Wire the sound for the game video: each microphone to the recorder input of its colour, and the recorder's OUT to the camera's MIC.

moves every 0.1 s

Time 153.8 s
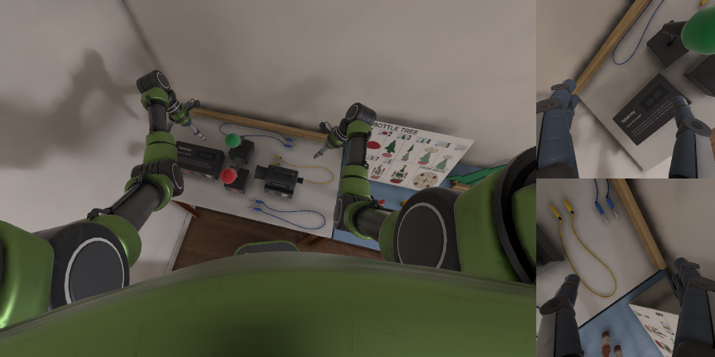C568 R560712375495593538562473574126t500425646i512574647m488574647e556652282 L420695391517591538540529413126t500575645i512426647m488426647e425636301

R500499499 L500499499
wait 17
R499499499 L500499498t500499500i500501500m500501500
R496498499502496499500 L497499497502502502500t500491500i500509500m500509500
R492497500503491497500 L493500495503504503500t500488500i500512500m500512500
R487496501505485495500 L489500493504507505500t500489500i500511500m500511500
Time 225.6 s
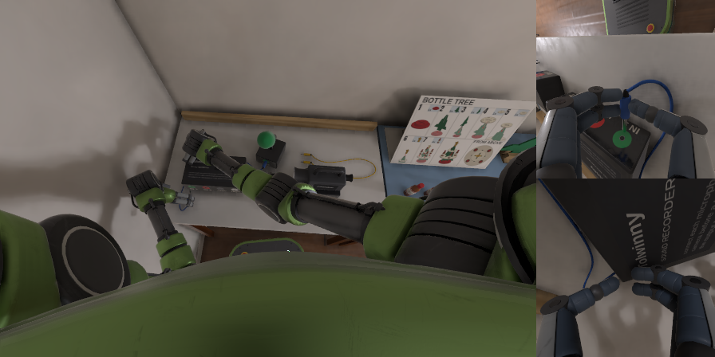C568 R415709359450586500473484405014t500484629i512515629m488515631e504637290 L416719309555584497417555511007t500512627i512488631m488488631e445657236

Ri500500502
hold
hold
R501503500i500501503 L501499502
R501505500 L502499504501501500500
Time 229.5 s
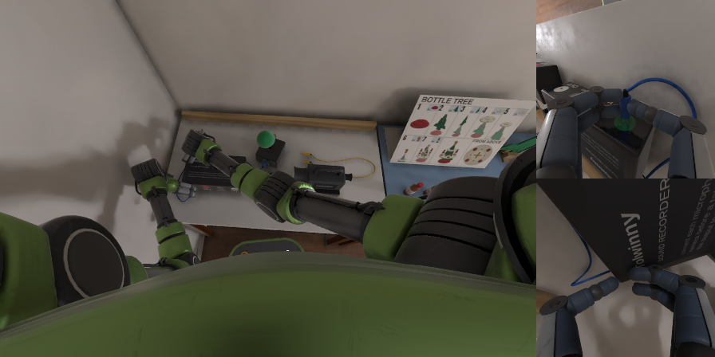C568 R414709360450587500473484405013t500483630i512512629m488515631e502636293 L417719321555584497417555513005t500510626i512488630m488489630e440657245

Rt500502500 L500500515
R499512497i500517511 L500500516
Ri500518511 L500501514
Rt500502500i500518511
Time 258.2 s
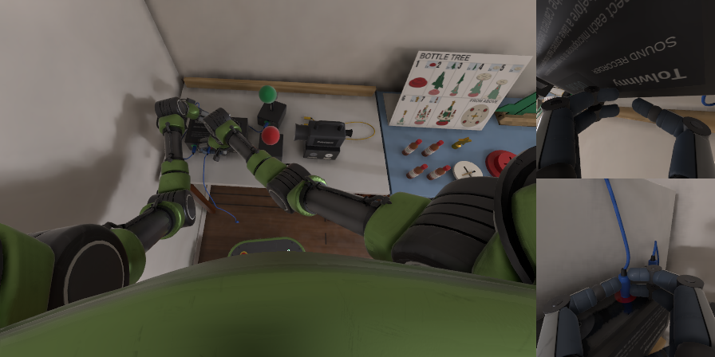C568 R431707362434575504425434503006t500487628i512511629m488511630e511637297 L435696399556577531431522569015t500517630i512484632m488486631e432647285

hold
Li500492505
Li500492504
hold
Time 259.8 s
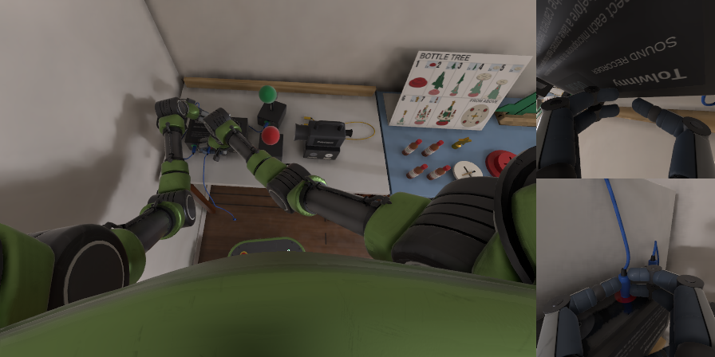C568 R431707362434575504425434503006t500487628i512511629m488510629e511637297 L435697399556577531431522569015t500517630i512483631m488486631e432647285

Li500497502
hold
hold
Lt500507503
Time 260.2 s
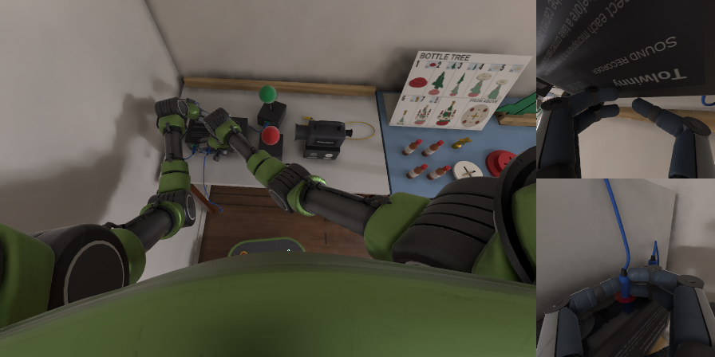C568 R431707362434575504425434503006t500487628i512511629m488510629e511637297 L435697399556577531431522569015t500517630i512483631m488486631e432647285

Li500498502
hold
hold
Li500499502
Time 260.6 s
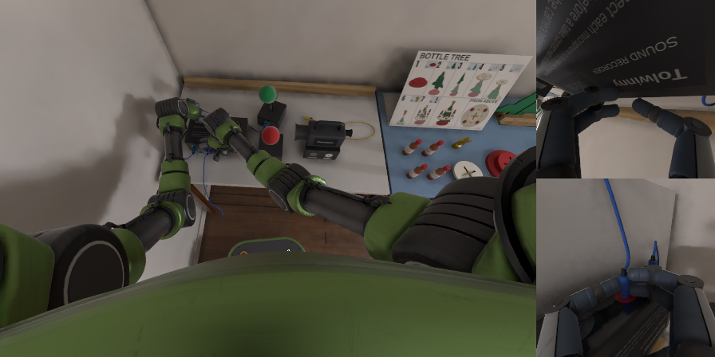C568 R431707362434575504425434503006t500487628i512511629m488510629e511637297 L435697399556577531431522569015t500517629i512484631m488486631e432647285

Lt500506504
hold
Li500499501
hold
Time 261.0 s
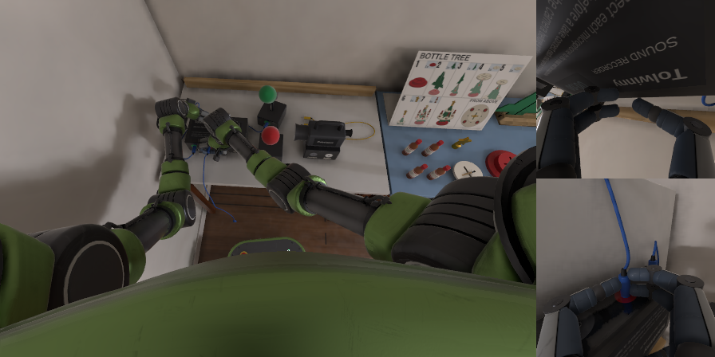C568 R431707362434575504425434503006t500487628i512511629m488510629e511637297 L435697399556577531431522569015t500517629i512484631m488486631e432647285

Li500500501
Lt500506504
hold
Lt500505504i500501501
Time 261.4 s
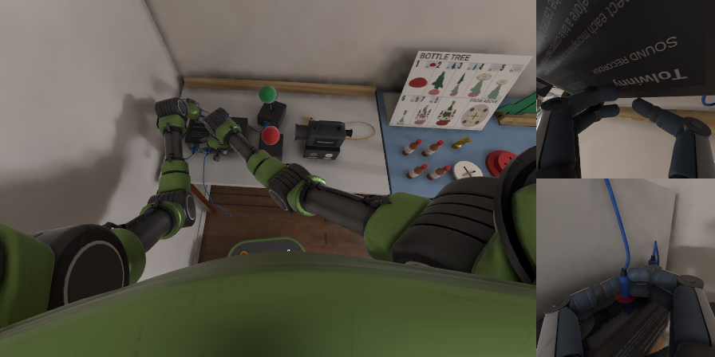C568 R431707362434575504425434503006t500487628i512511629m488510629e511637297 L435697399556577531431522569015t500517629i512484631m488486631e432648285

hold
hold
hold
Li500502500
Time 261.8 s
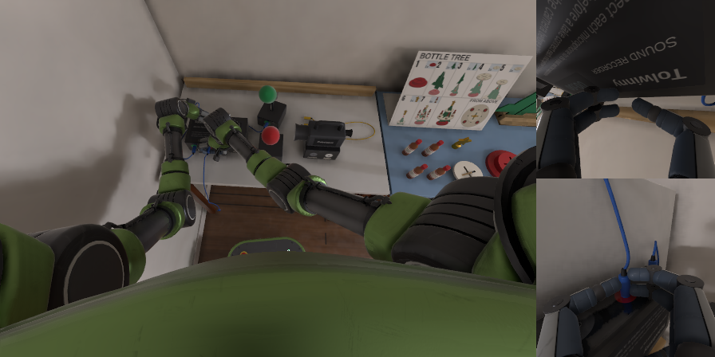C568 R431707362434575504425434503006t500487628i512511629m488510629e511637297 L435697399556577531431522569015t500516630i512483631m488486631e432648285

hold
hold
Li500503500
hold
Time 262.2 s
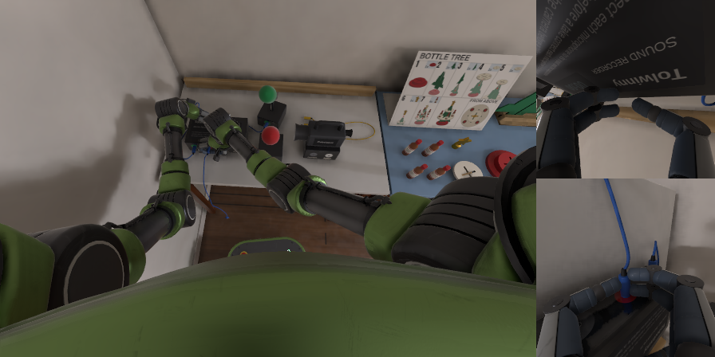C568 R431707362434575504425434503006t500487628i512511629m488510629e511637297 L435697399556577531431522569015t500516630i512483631m488486631e432648285

hold
Li500503499
Li500504499
hold
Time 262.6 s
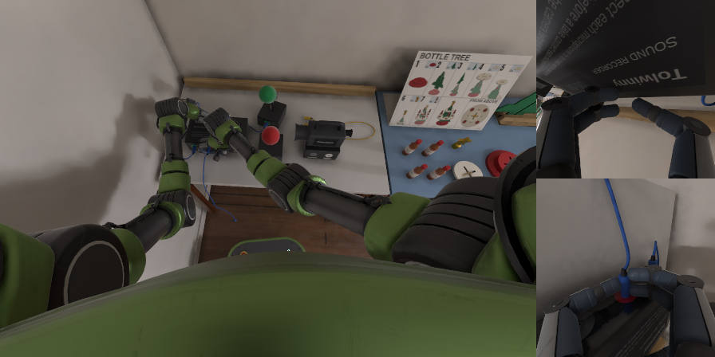C568 R431707362434575504425434503006t500487628i512511629m488510629e511637297 L435697399556577531431522569015t500516630i512484631m488486631e432648285

hold
hold
Lt500504503i500505498
hold
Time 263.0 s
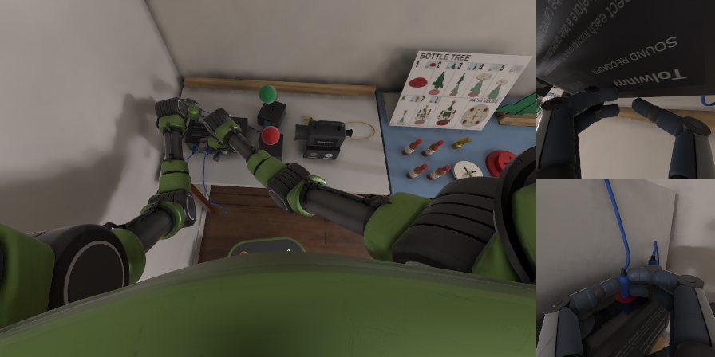C568 R431707362434575504425434503006t500487628i512511629m488510629e511637297 L435697399556577532431522569015t500516630i512484631m488486631e432648285

hold
hold
hold
hold
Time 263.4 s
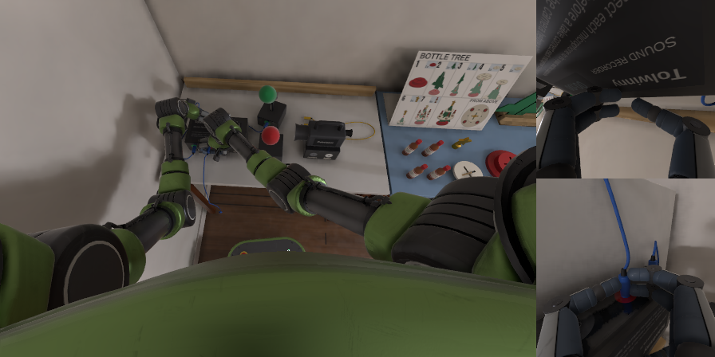C568 R431707362434575504425434503006t500487628i512511629m488510629e512637297 L435697399556577532431522569013t500516629i512487630m488486631e432648285

Li500501500
hold
hold
Li500500501
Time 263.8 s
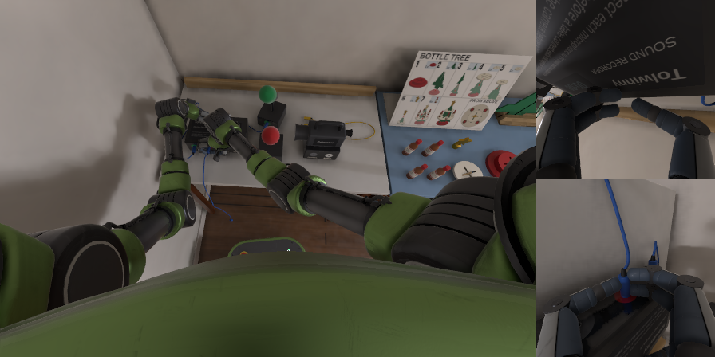C568 R431707362434575504425434503006t500487628i512511629m488510629e512637297 L435697399556577532431522569013t500516629i512487630m488486631e432648285

hold
hold
Lt500505504i500499501
hold
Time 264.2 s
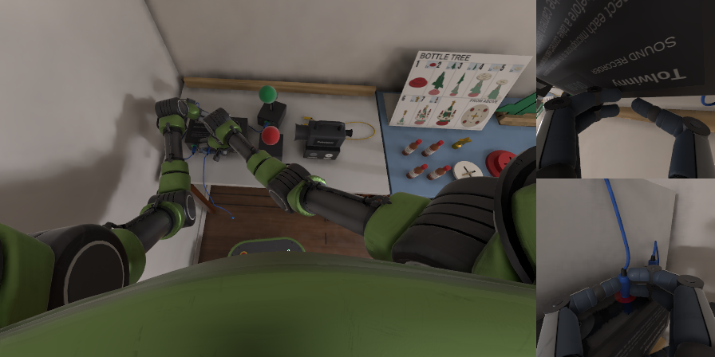C568 R431707362434575504425434503006t500487628i512511629m488510629e512637297 L435697399556577532431522569013t500516629i512487630m488486631e432648285

hold
Li500498501
hold
hold
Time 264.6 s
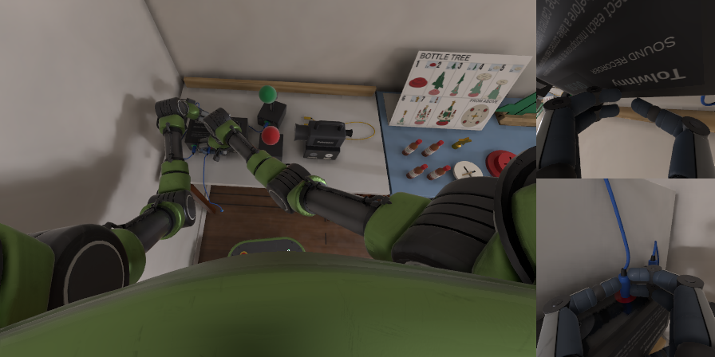C568 R431707362434575504425434503006t500487628i512511629m488510629e512637297 L435697399556577532431522569013t500516630i512486630m488486631e432647285

Li500498501
hold
Li500497502
Lt500506504
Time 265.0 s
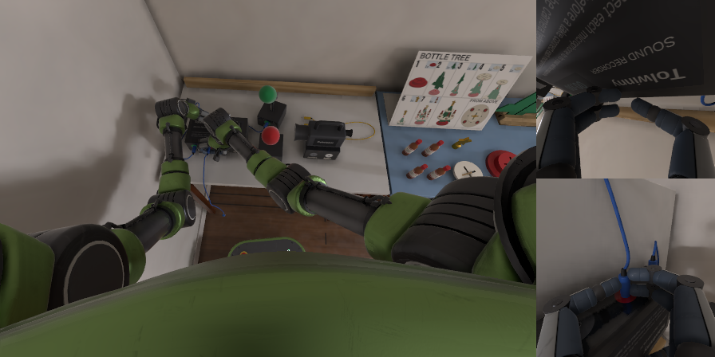C568 R431707362434575504425434503006t500487628i512511629m488510629e512637297 L435697399556577532431522569013t500516629i512486630m488486631e432647285

hold
hold
hold
Li500496502
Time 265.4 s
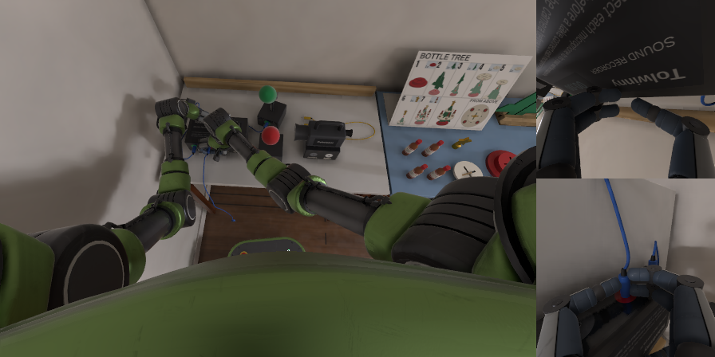C568 R431707362434575504425434503006t500487628i512511629m488510629e512637297 L435697399556577532431522569013t500516629i512486630m488486631e432647285

Lt500507504
hold
hold
Li500497502
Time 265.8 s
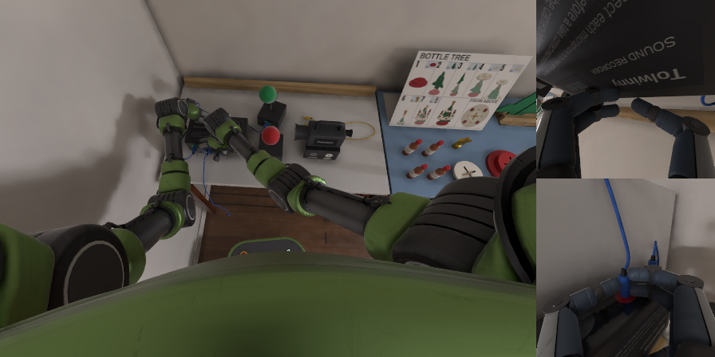C568 R431707362434575504425434503006t500487628i512511629m488510629e512637297 L435697399556577532431522569014t500516629i512485630m488486631e432648285

hold
hold
hold
hold
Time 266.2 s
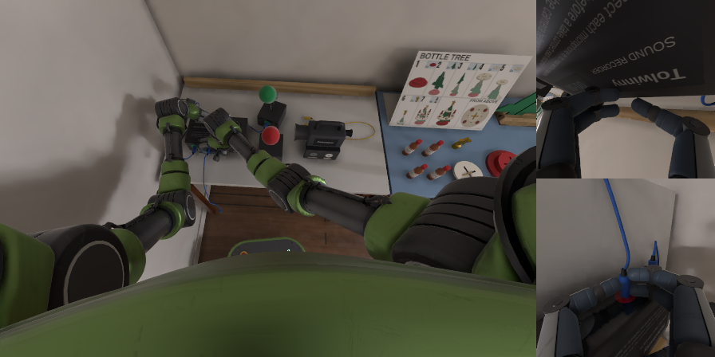C568 R431707362434575504425434503006t500487628i512511629m488510629e512637297 L435697399556577532431522569014t500516630i512485630m488486631e432648285

hold
hold
Li500498502
Rm500483488
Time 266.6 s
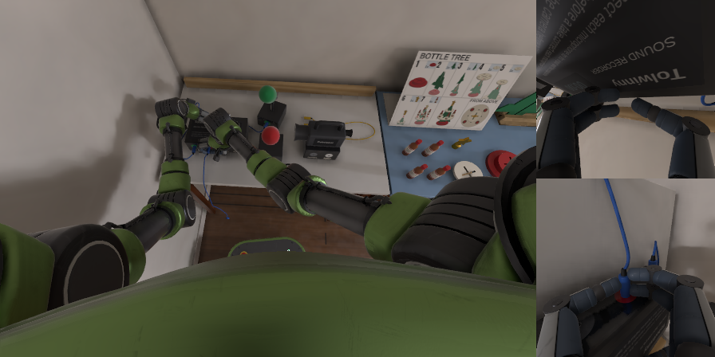C568 R431707362434575504425434503006t500487628i512511629m488510629e512637297 L435697399556577532431522569014t500516630i512485631m488486631e432648285

hold
hold
Lt500507503
hold
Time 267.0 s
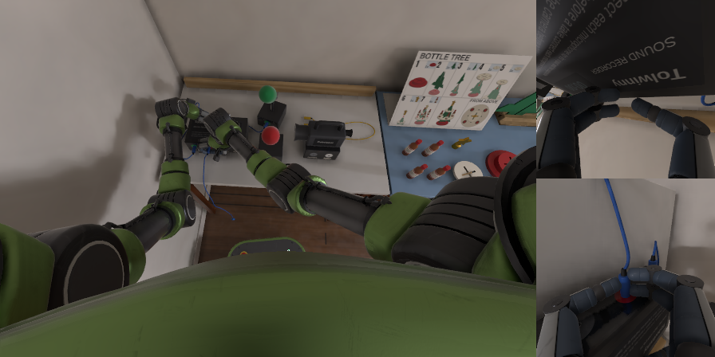C568 R431707362434575504425434503006t500487628i512511629m488510629e512637297 L435697399556577532431522569014t500516629i512485631m488486631e432648285

hold
Lt500507504
hold
hold
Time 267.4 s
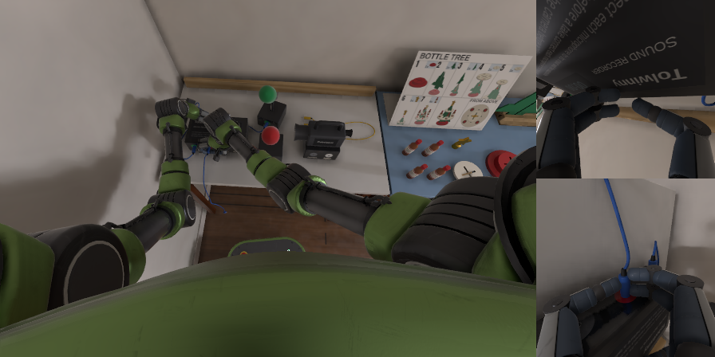C568 R431707362434575504425434503006t500487628i512511629m488510629e511637297 L435697399556577531431522569014t500516629i512485630m488486631e432648285

hold
hold
hold
hold
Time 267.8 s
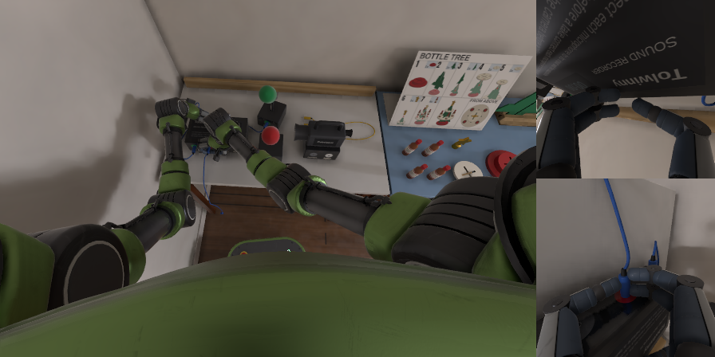C568 R431707362434575504425434503006t500487628i512511629m488510629e511637297 L435697399556577531431522569014t500516629i512485630m488486631e432648285

hold
Lt500506504
Li500497503
hold
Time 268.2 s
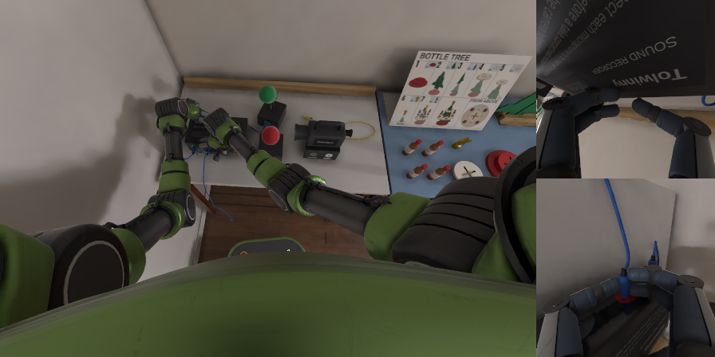C568 R431707362434575504425434503006t500487628i512511629m488510629e511637297 L435697399556577531431522569014t500516629i512485630m488486631e432648285

hold
hold
hold
Lt500506505
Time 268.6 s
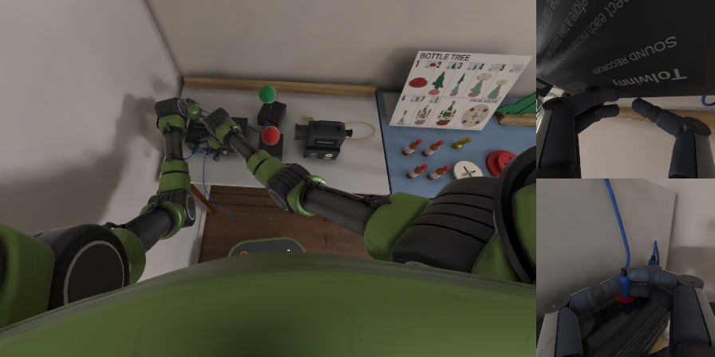C568 R431707362434575504425434503006t500487628i512511629m488510629e511637297 L435697399556577531431522569014t500516629i512485631m488486631e432647285

hold
hold
Lt500506504
hold
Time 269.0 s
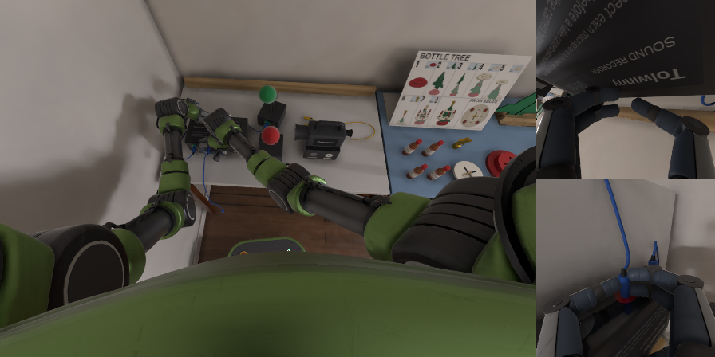C568 R431707362434575504425434503006t500487628i512511629m488510629e512637297 L435697399556577531431522569014t500516630i512485631m488486631e432647285

hold
hold
hold
Lt500507503i500497502
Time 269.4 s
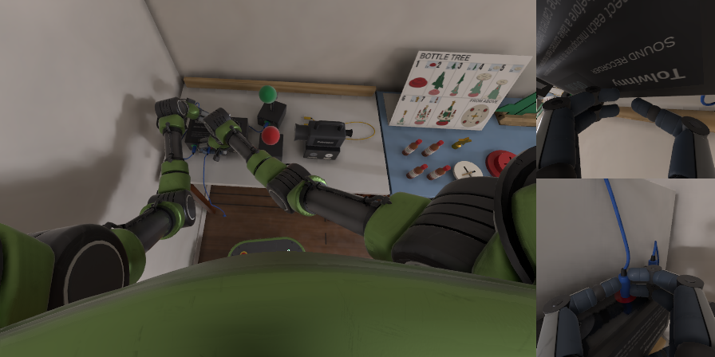C568 R431707362434575504425434503006t500487628i512511629m488510629e512637297 L435697399556577532431522569014t500516630i512485631m488486631e432647285

hold
hold
hold
Li500497502
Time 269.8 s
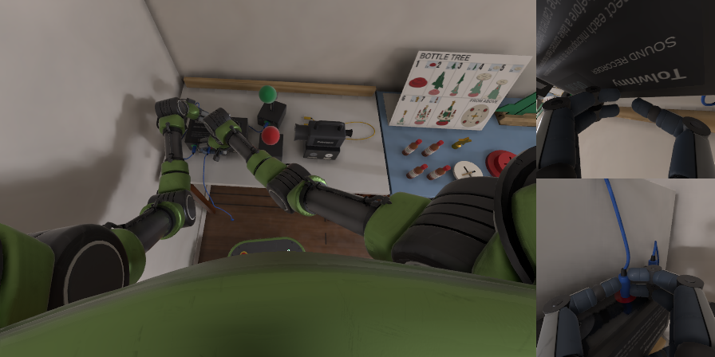C568 R431707362434575504425434503006t500487628i512511629m488510629e511637297 L435697399556577531431522569014t500516630i512485631m488486631e432648285

hold
hold
hold
hold
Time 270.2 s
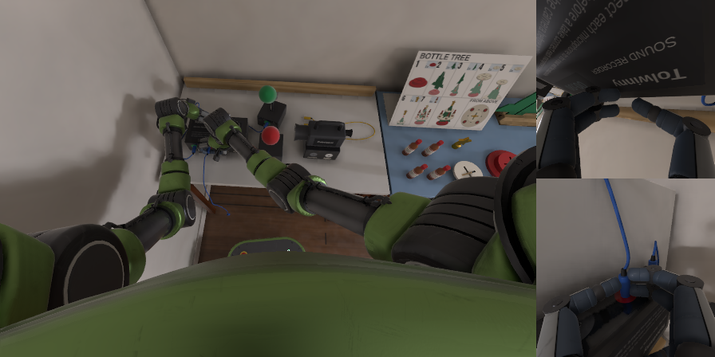C568 R431707362434575504425434503006t500487628i512511629m488510629e511637297 L435697399556577531431522569014t500516629i512485631m488486631e432648285

hold
hold
hold
Lt500506504
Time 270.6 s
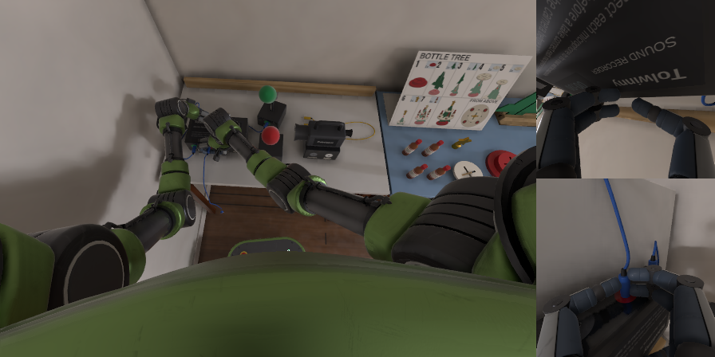C568 R431707362434575504425434503006t500487628i512511629m488510629e511637297 L435697399556577531431522569014t500516629i512485631m488486631e432648285

Rt500517489i500485491
R501500499t500509495i500492496m500491495 L503506497
Rt500499500i500499500m500499500 L503504497
R501500500t500498500i500501500m500501500 L502502498
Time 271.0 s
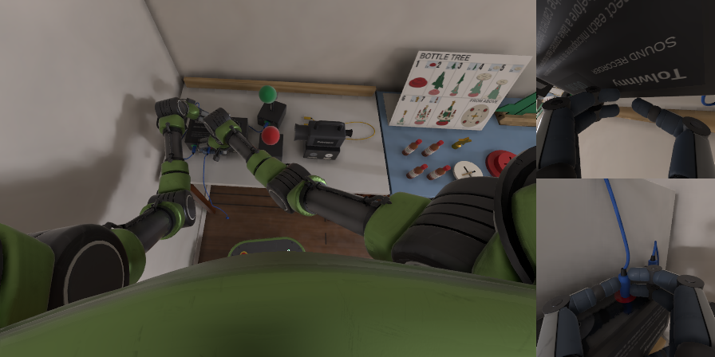C568 R431707362434575504425434503008t500486628i512511630m488511630e511637297 L435697399556577531431522569014t500516630i512485631m488486631e432648285

Rt500498500i500503500m500503500 L502501498
Rt500497499i500504499m500504499 L501500498
Rt500494500i500508500m500508500 L501499499i500500499
R504495498t500494501m500509501 L501494499t500504502i500502498
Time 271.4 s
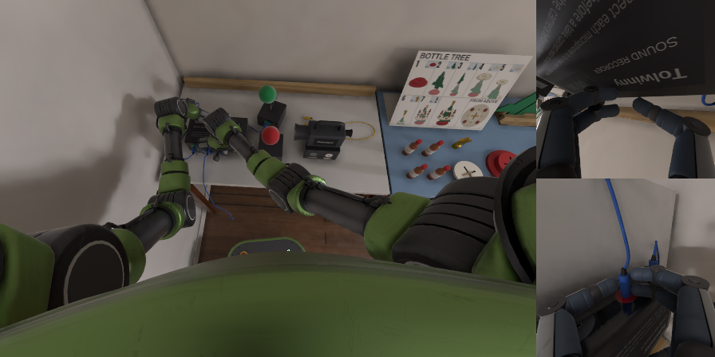C568 R431707362435576504425434503017t500482628i512516629m488515629e511637297 L435696399556577531431522569017t500518631i512483632m488486631e432648284

R508489495t500497501i500505501m500509501 L501486499
R512485492500501500500t500499501m500505501 L501478498i500502499
R513483490500503500500m500500501 L501472497501500502500t500497498
R511485488498508500500m500498500 L500471494501500505500t500496497
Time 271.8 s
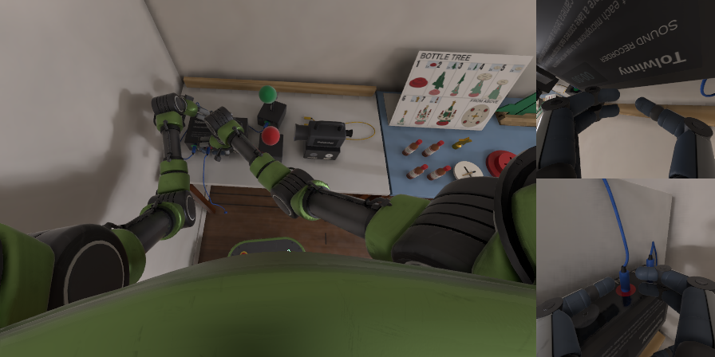C568 R434704360435576504424435503026t500478629i512520630m488523631e515640293 L435692398556577531431523569019t500521632i512485631m488486631e433648283

R507486487497514500500 L500472491502500508500t500496497
R504487487495519501500 L499472489503500509500
R502488488494521501500 L499472487503500510500
R501488490493522502500 L499472485502500509500
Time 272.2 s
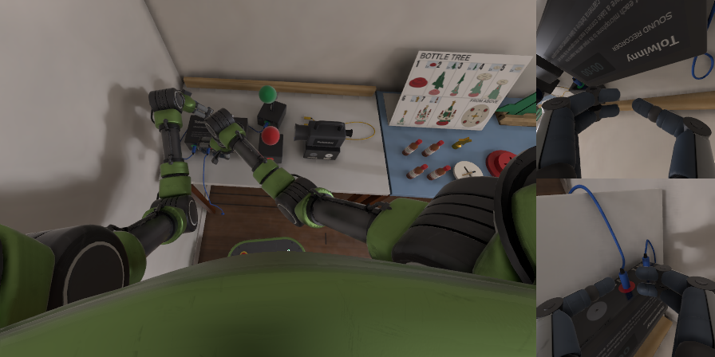C568 R436699357436576513427435520025t500478629i512520630m488521631e517644289 L434682396548581533429514569014t500517629i512485631m488486631e434649281

R500488490493523503500 L501472484502500507500
R500488490493523504500 L502472484501500505500
R498487489493523505500 L503472483
R497487488493523507500 L503471482499500499500
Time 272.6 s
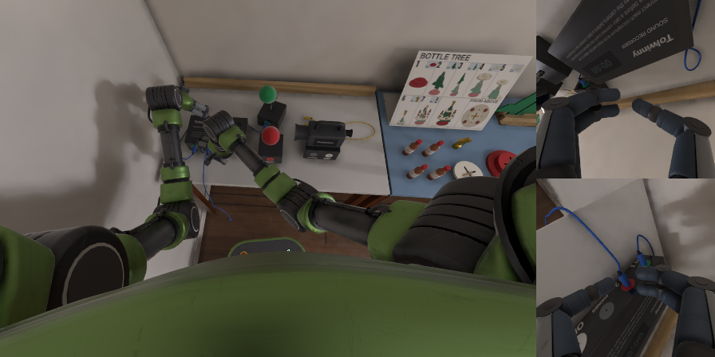C568 R435695354438575524438435543025t500478629i512520630m488521631e519646286 L434673391543584535429508569014t500517629i512485631m488486631e435651277

R495486487493523508500 L504470482499500495500
R493485485495522507500 L505471481498500492500
R491485483497522507500 L505472481497500489500
R491486483499520505500 L505475483497501489500
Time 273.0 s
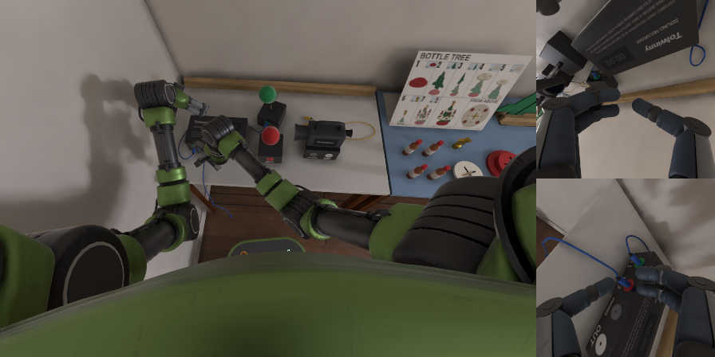C568 R433691350439572533454434559025t500478629i512520630m488521631e521648281 L435665386547581534429513569014t500517629i512485631m488486631e435651276

R492489485500517504500 L504479486497501490500
R494492489500511503500 L503485491498501493500
L503492495
R500498497500502501500
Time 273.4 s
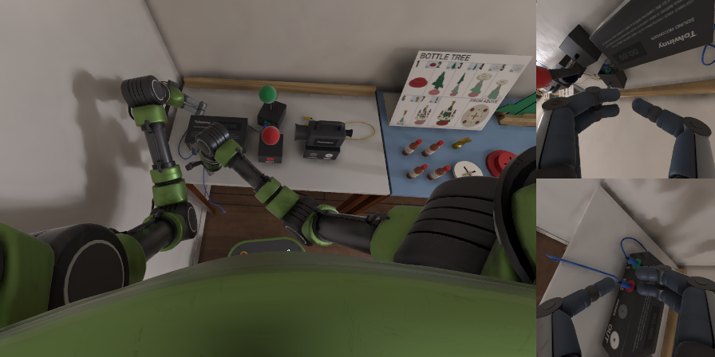C568 R431688346443570544469433567025t500478629i512520630m488521631e522649278 L437658382556577531431522569014t500517629i512485631m488486631e433651277

hold
hold
hold
hold
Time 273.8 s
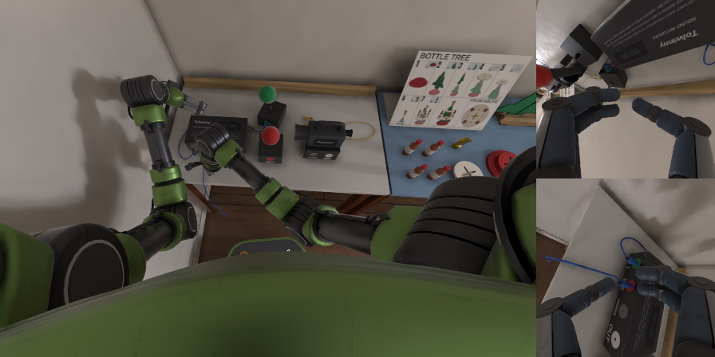C568 R431688346443570544469433567025t500478629i512520630m488521631e522650277 L437658381556577531432523569014t500517629i512485631m488486631e433651277

R500495499e499496501 L501495499e500496501
R500487499e499488501 L501487499e500488501
R500478500e499479501 L501478499e500480502
R501472499e499474501 L501472499e500474502
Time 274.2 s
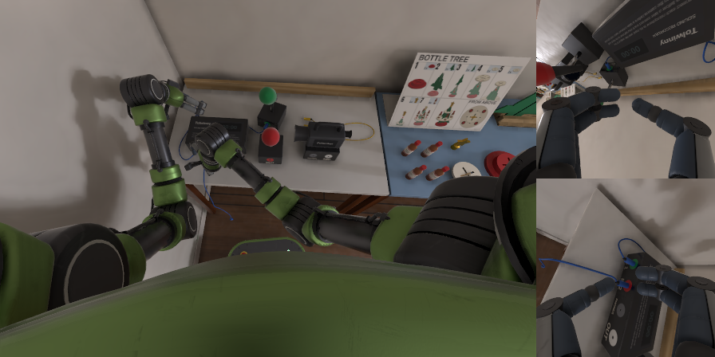C568 R431687346443570544469432567025t500478629i512520630m488521631e522649277 L437658381557577531432523569014t500517629i512485631m488486631e433651277

R501472499e499472501 L501472499e500472501
R502477499e500475501 L501477499e500476500
L501486499
hold
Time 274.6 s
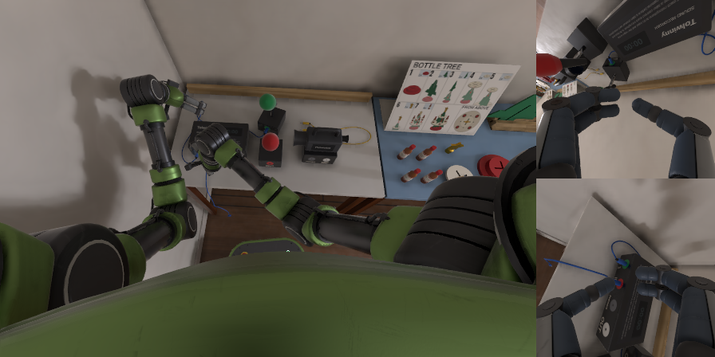C568 R431688346443570544469432567025t500478629i512520630m488521631e522649278 L437658381556577531432523569014t500517629i512485631m488486631e433651277

hold
hold
R500498499
B500503496
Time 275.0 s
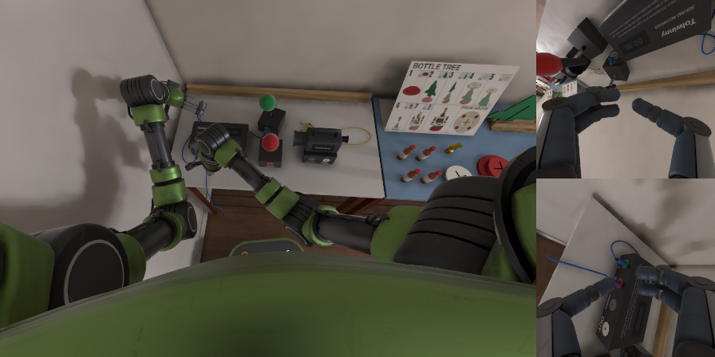C568 R431688346443570544469433567025t500478629i512520630m488521631e522649277 L437658381556577530432523569014t500517629i512485631m488486631e433651277

B500513484
B500527467
R498500499 B500539452
B500547442
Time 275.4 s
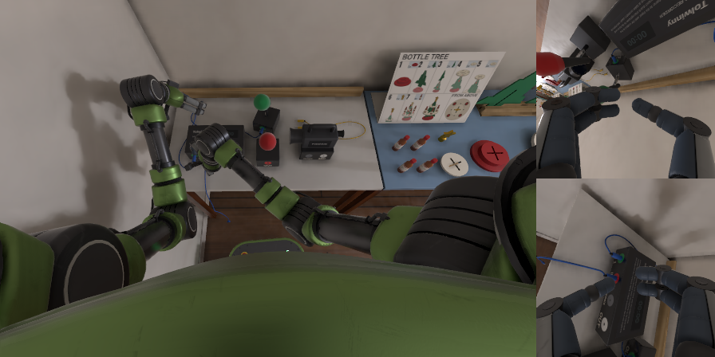C568 R430687346443569544470432567025t500478629i512520630m488521631e520649277 L436658381556577531431522569014t500517629i512485631m488486631e431651277

B501551438
B501549441
B501540450
B500528464
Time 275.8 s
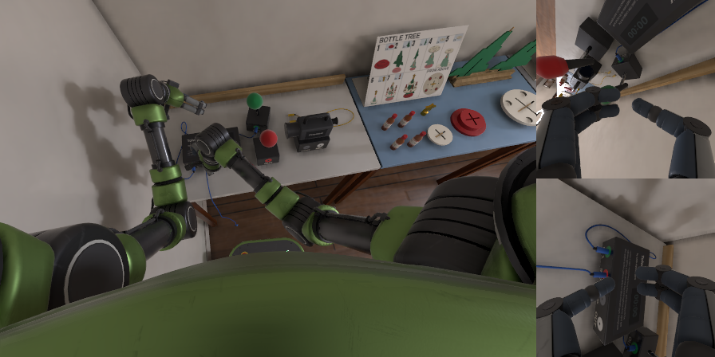C568 R432688347444570544469433567025t500478629i512520630m488521631e524649278 L438658382557576531432523569014t500517629i512485631m488486631e435651278

B500513482
hold
hold
hold
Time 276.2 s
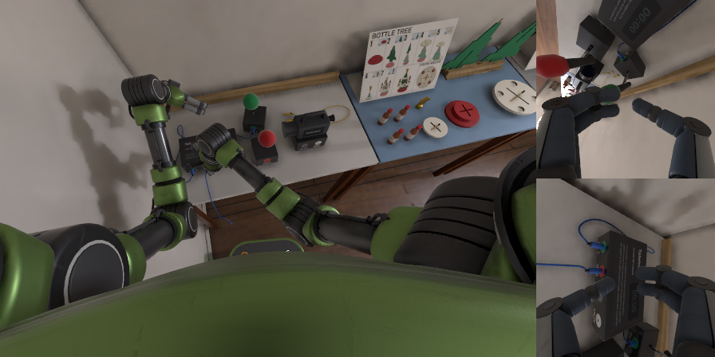C568 R431688346443570544469432567025t500478629i512520630m488521631e522650277 L437658381556577530432523569014t500517629i512485631m488486631e433651277

hold
hold
hold
hold
